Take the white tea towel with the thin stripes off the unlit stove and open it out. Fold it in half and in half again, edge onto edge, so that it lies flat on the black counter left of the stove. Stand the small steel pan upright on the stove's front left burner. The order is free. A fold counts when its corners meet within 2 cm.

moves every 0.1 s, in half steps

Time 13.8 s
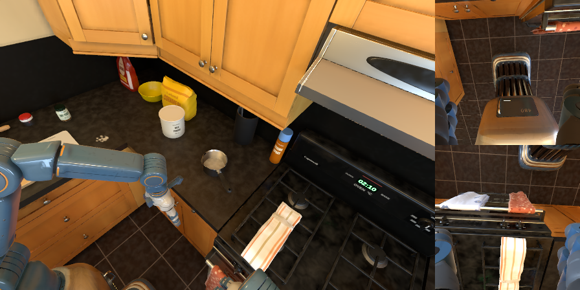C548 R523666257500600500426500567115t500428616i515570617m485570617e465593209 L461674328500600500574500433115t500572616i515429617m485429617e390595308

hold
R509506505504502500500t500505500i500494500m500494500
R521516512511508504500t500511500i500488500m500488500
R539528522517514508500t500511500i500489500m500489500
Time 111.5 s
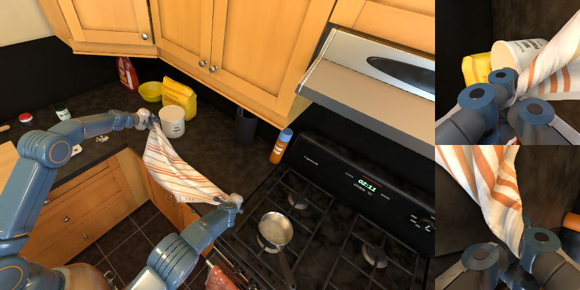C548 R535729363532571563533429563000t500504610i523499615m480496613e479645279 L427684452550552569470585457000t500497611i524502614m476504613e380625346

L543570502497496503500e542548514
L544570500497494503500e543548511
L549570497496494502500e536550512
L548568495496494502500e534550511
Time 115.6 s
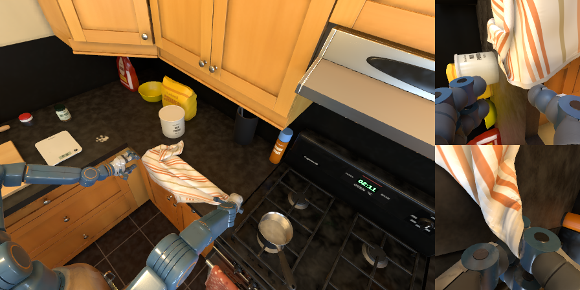C548 R535729363532571563533429563000t500504610i523499615m480496613e479645279 L403726411562535570477594474043t500534616i515469617m485468617e311668340

L489584496511504491500e475648456
L494562496507502492500e491614460
L494538496505502496500
hold
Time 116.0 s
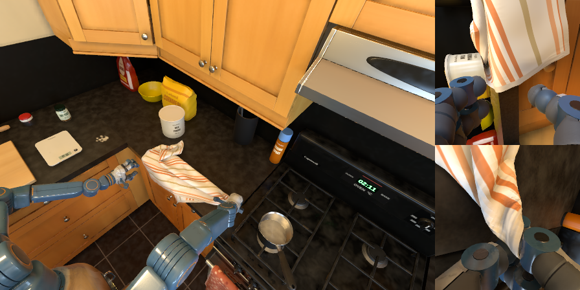C548 R535729363532571563533429563000t500504610i523499615m480496613e479645279 L401740411565527571482596480043t500534616i515469617m485468617e308692332

hold
L500500500
hold
L503490503496498502500
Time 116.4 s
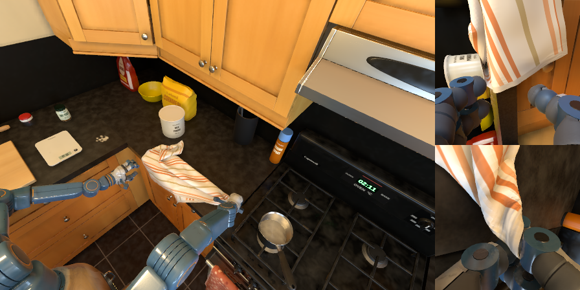C548 R535729363532571563533429563000t500504610i523499615m480496613e479645279 L401740411565527571482596480043t500534616i515469617m485468617e308693332

L509474511492492506500
L515458519485488511500
L519446527479486516500
L521444532474482521500
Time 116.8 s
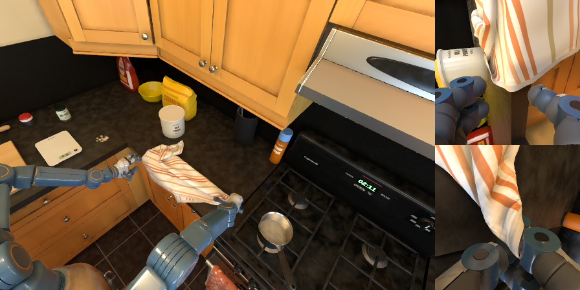C548 R535729363532571563533429563000t500504610i523499615m480496613e479645279 L405731416555542572475591466043t500534616i515469617m485468617e315670344

L524448537474480521500
L527462545473480519500
L531482552471480518500e624408525
L531494552472480515500e627434517
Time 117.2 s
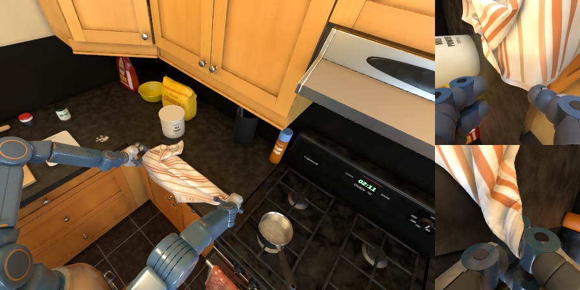C548 R535729363532571563533429563000t500504610i523499615m480496613e479645279 L411724426537563568470578445043t500534616i515469617m485468617e340643352

L526500543476482511500e622450507
L523502536480484509500e621462499
L521504530485490507500e607478497
L518508525491494504500e582494497
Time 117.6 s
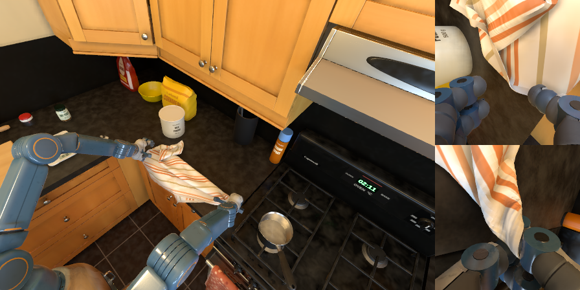C548 R535729363532571563533429563000t500504610i523499615m480496613e479645279 L416725434527573562471568433043t500534616i515469617m485468617e365635353

L510518517e550512503
L508524512498498501500e525522506
L504518505e507518506
hold
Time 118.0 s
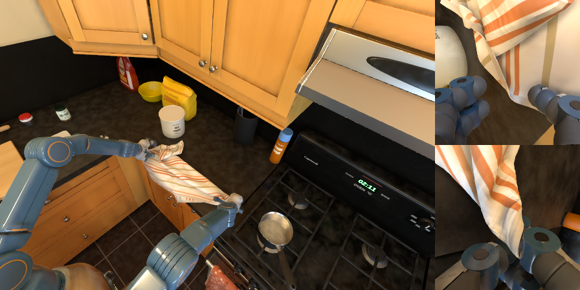C548 R535729363532571563533429563000t500504610i523499615m480496613e479645279 L418729437526574562472567431043t500534616i515469617m485468617e372638353

hold
L497498499
hold
hold
L500502500
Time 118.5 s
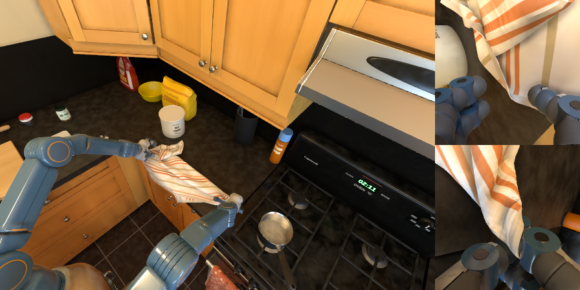C548 R535729363532571563533429563000t500504610i523499615m480496613e479645279 L418729437526574562472567431043t500534616i515469617m485468617e372638354

hold
L499502498
L500502500
L507500510
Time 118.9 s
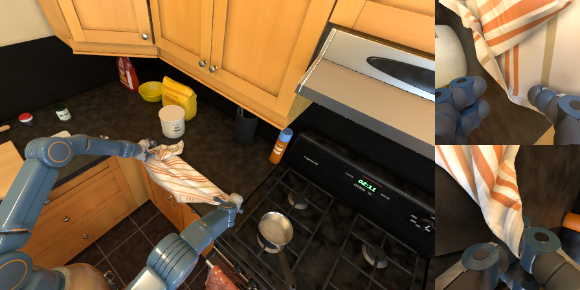C548 R535729363532571563533429563000t500504610i523499615m480496613e479645279 L418729437526574562472567431042t500533616i515469617m485468617e372639354

L517498518
L525494521
L524490524
L521490526
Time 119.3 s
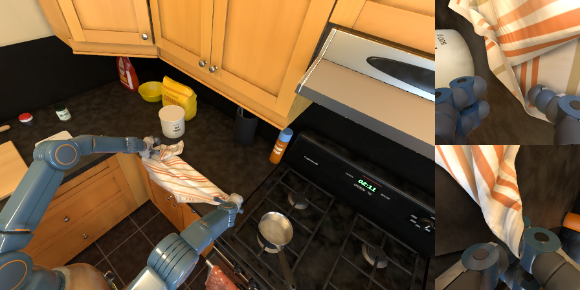C548 R535729363532571563533429563000t500504610i523499615m480496613e479645279 L423728442526574562472567431042t500533616i515469617m485468617e375643355

L522488525
L524490524
L525490526
L522490525
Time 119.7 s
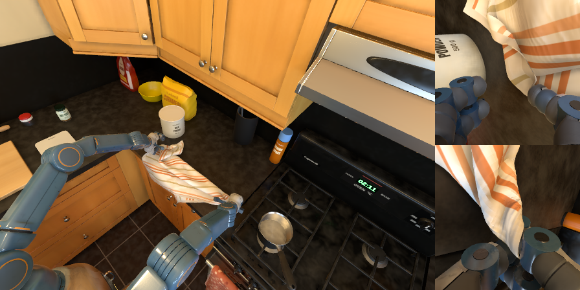C548 R535729363532571563533429563000t500504610i523499615m480496613e479645279 L428726447526575561472567431042t500533616i515469617m485468617e375651357

L522488523
L521490521
L519494518
L509498511
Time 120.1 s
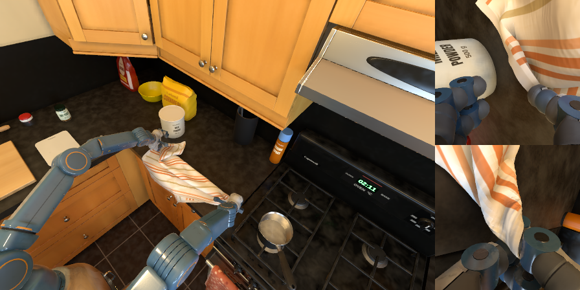C548 R535729363532571563533429563000t500504610i523499615m480496613e479645279 L433725452526575561472567431042t500533616i515469617m485468617e378658357

L502498504
hold
hold
hold
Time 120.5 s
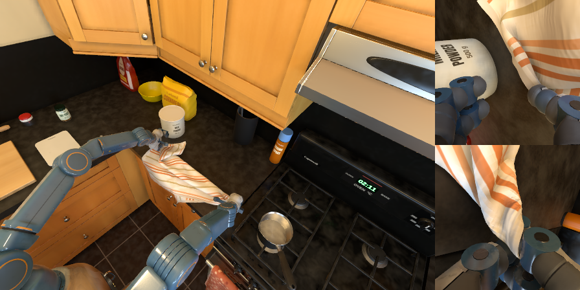C548 R535729363532571563533429563000t500504610i523499615m480496613e479645279 L433725452526574562472567431042t500533616i515469617m485468617e379659357

hold
hold
L485498483
L468498464
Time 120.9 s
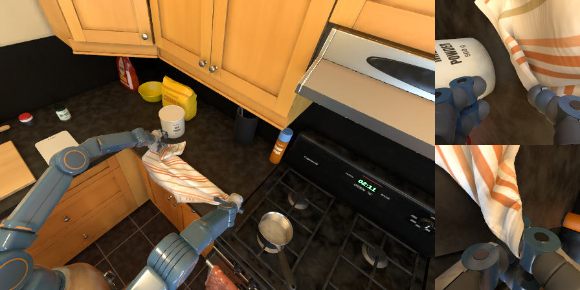C548 R536729363532571563533430563000t500504610i523499615m480496613e479645279 L431725450526574562472567431042t500533616i515469617m485468617e377656357

L453498451
L449500446501498502500
L452502449
L460506457
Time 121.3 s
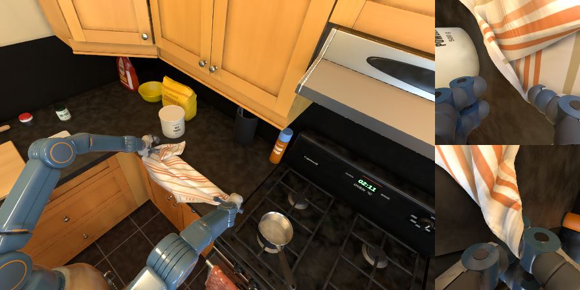C548 R535729363532571563533429563000t500504610i523499615m480496613e479645279 L420725439525574563471567432042t500533616i515469617m485468617e374639354

L472512469
L483518482
L491522491499500498500
L495520494
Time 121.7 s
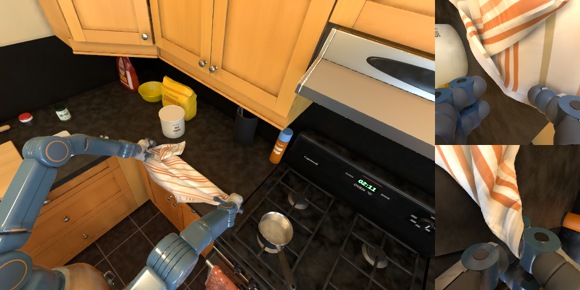C548 R535729363532571563533429563000t500504610i523499615m480496613e479645279 L417728436525574562472567432042t500533616i515469617m485468617e371637353

L498512496
hold
hold
hold
hold
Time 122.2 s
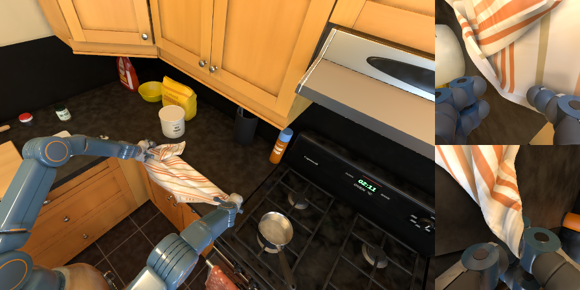C548 R535729363532571563533429563000t500504610i523499615m480496613e479645279 L417730435525574562472567431041t500532616i515469617m485468617e370638354

L500502500
L501504502
L508504512t500502500
L516504521e538512500
L527502529t500503500e538522502
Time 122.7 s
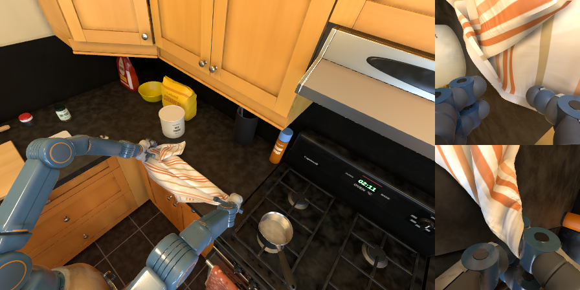C548 R535729363532571563533429563000t500504610i523499615m480496613e479645279 L418730438525574562472567431040t500531615i515469617m485468617e374639354

L531502534t500504501
L530502537
L528502536
L529502535t500504501
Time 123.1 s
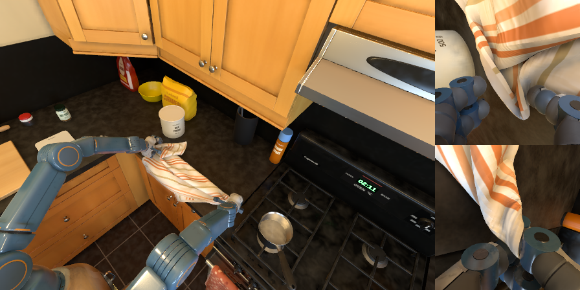C548 R535729363532571563533429563000t500504610i523499615m480496613e479645279 L425730445525574562472567431041t500532615i515469617m485468617e375648356

L531502534
L529504535t500504501
L527504534
L524504529t500503501
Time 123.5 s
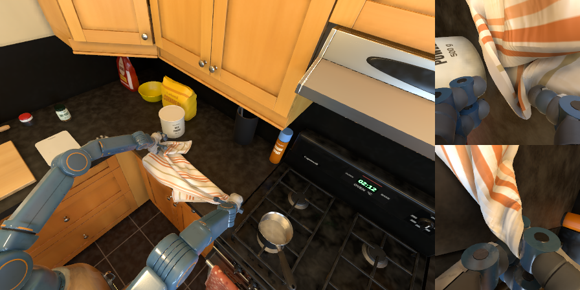C548 R535729363532571563533429563000t500504610i523499615m480496613e479645279 L431730452525574562472567431042t500533615i515469617m485468617e379661358

L519504522t500503501
Lt500503501
Lt500503501
L501504502t500503502
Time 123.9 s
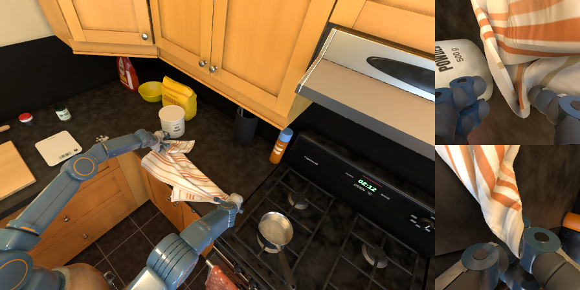C548 R535729363532571563533429563000t500504610i523499615m480496613e479645279 L434730454525574562472567431043t500534616i515469617m485468617e382666357

hold
hold
Lt500503501
hold
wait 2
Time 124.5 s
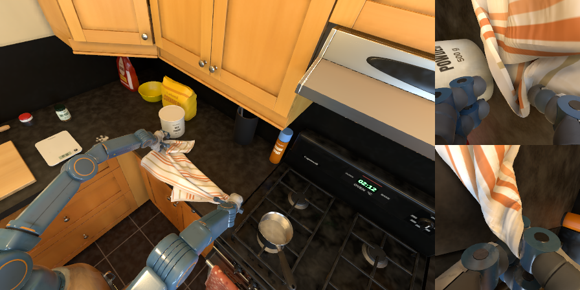C548 R535729363532571563533429563000t500504610i523499615m480496613e479645279 L434729455525574562472567431042t500533617i515469617m485468617e382667357

L496480495
L489456485502500499500t500503500
L478448471507502497500t500500499
L468456455511506495500t500498499e466384483
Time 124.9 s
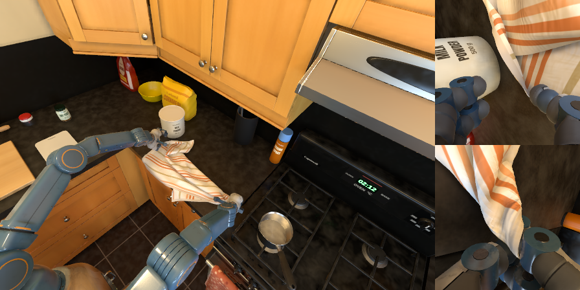C548 R535729363532571563533429563000t500504610i523499615m480496613e479645279 L430721450527571565472570434044t500535616i515469617m485468617e377654357

L465468457513506494500e487398477
L474486468508504494500e507432477
L481510469e495468489
L482510471501502497500
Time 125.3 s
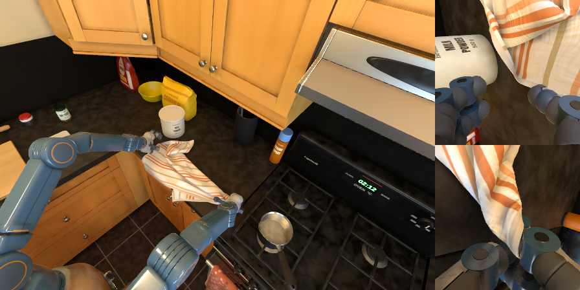C548 R536729363532571563533430563000t500504610i523499615m480496613e479645279 L425720443531567567472574439043t500534616i515469617m485468617e375638353

L483500477505504496500
L483494482509504496500
L486494480509504496500
L488496479507504497500
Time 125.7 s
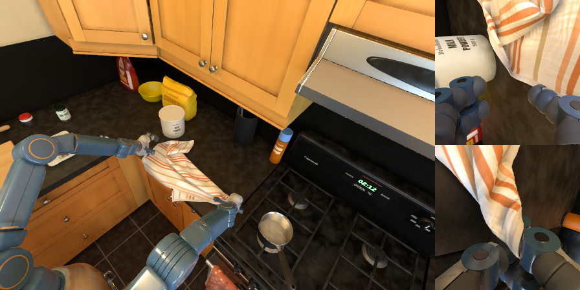C548 R535729363532571563533429563000t500504610i523499615m480496613e479645279 L421719438535562570473578444043t500534616i515469617m485468617e360640354

L476500467511506495500
L458504442517510490500
L443502425522512485500
L440502418528514485500e357566467
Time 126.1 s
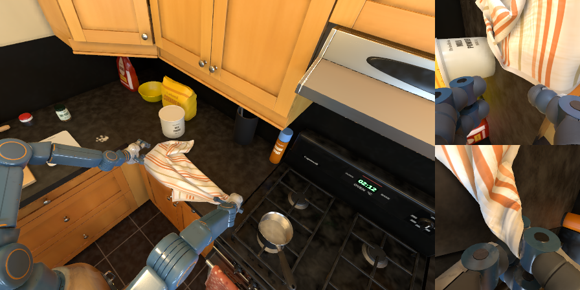C548 R535729363532571563533429563000t500504610i523499615m480496613e479645279 L412720425545549575475587457043t500534616i515469617m485468617e338646352

L447518423530514484500e367598460
L458550442529512482500e393640459
L471578461527510481500
L481594478525508482500
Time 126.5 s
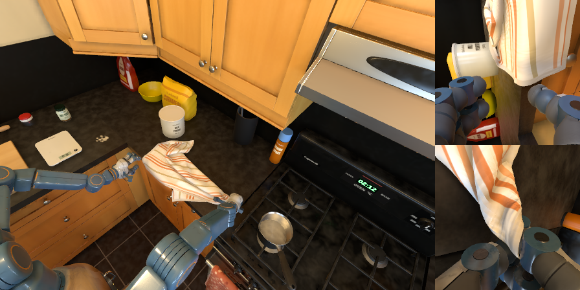C548 R535729363532571563533429563000t500504610i523499615m480496613e479645279 L404732413556526579485596478043t500534616i515469617m485468617e315673343

L490592487521506484500
L495572489515504489500
L497546493511504495500e501578464
L498522496
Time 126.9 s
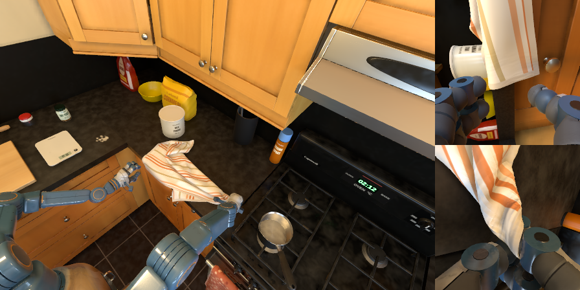C548 R535729363532571563533429563000t500504610i523499615m480496613e479645279 L402745412560514579492599489043t500534616i515469617m485468617e312700333

hold
hold
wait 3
L502500499
hold
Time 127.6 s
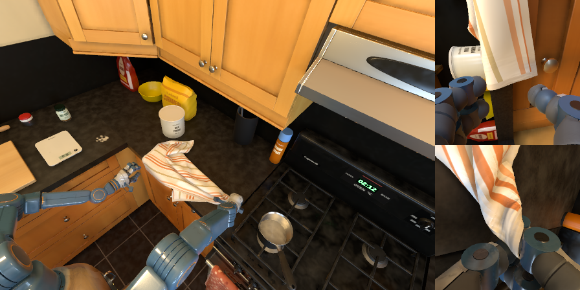C548 R535729363532571563533429563000t500504610i523499615m480496613e479645279 L403746412560514579491599489043t500534616i515469617m485468617e312701333

hold
L502502499506500493500t500502500i500498500m500498500
L504508498514500487500t500507500i500492500m500493500
L505514496521502484500t500508500i500491500m500492500
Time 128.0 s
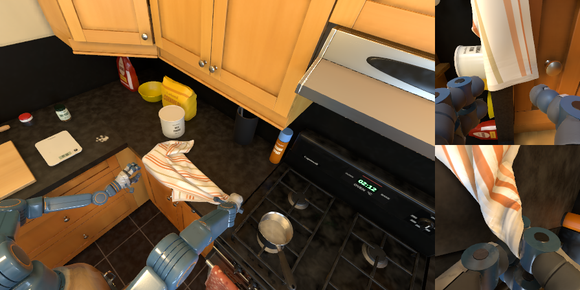C548 R535729363532571563533429563000t500504610i523499615m480496613e479645279 L403747412561505579498600496050t500537616i515465617m485465617e314707330

L505518496527502481500m500493500
L506520495528502479500
L511518495528504479500
L511516495528504479500
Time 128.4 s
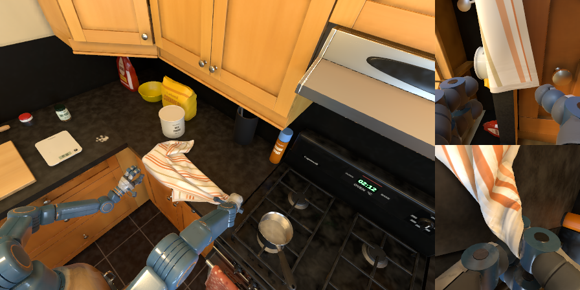C548 R535729363532571563533429563000t500504610i523499615m480496613e479645279 L405751411561478576514598517059t500541616i515460617m485460617e322717328

L511516495527504477500
L510514498524504480500
L510510502519502485500e562518515
L512506508511500491500e550506519
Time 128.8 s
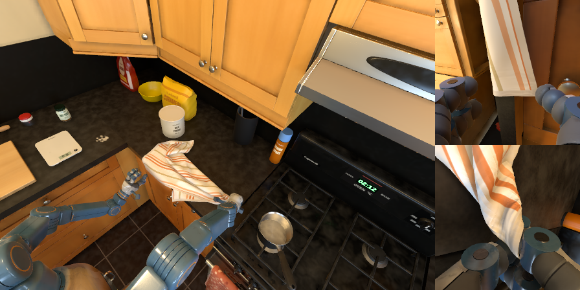C548 R535729363532571563533429563000t500504610i523499615m480496613e479645279 L407754411559459570526591531060t500542616i515460617m485460617e336723332

L517504514e539498517
L520500519e535494519
L521496521
L518494520
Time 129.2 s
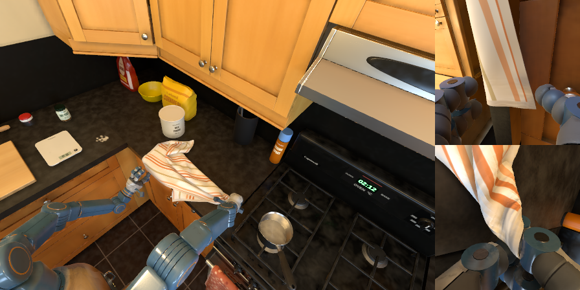C548 R535729363532571563533429563000t500504610i523499615m480496613e479645279 L411754415558457569528590532060t500542616i515460617m485460617e344722336

L515490517
L509484509
L503480503
L501478502
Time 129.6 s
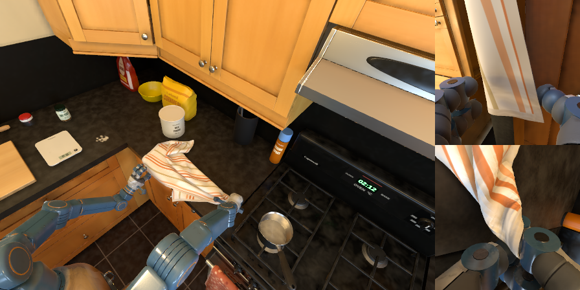C548 R535729363532571563533429563000t500504610i523499615m480496613e479645279 L414751417558458569528591532060t500542616i515460617m485460617e345721337

L501478502
L500486500
hold
hold
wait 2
